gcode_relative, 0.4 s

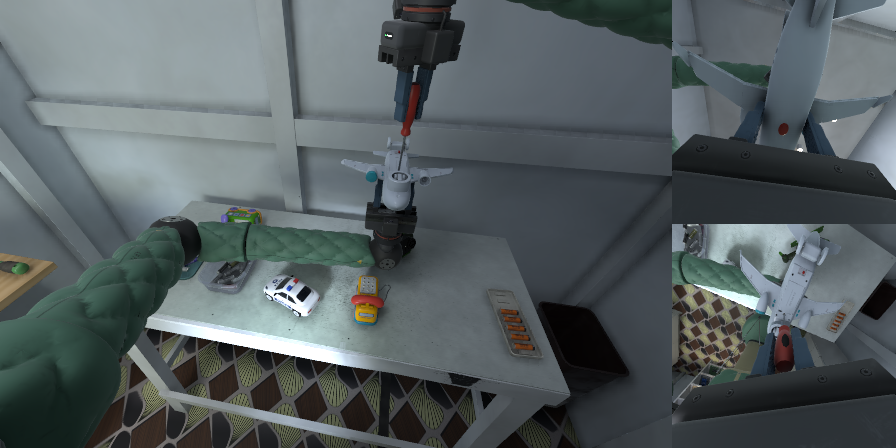R 627 -29 541, 2 1 -100, 58 -81 0, 22. L 650 -28 396, 0 0 100, 0 100 0, 51. Base. Head 9 39. Camera 149 13 684, 76 13 -64, 16 -99 0

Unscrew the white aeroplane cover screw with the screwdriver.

T1 G91 G1 X0.4 Y-1.5 Z8.0 A0.4 B0.1 C-26.6 S0.3
T2 G91 G1 X0.0 Y0.0 Z0.0 A0.0 B0.0 C0.0 S41.3
